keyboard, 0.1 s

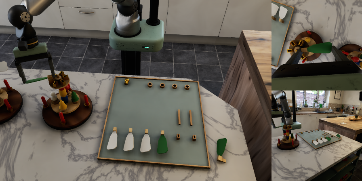R -366 620 672, 10 94 -33, -95 -1 -31, 96. Base. Camera 1699, 0 72 70, 100 0 0

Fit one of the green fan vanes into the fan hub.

> z10
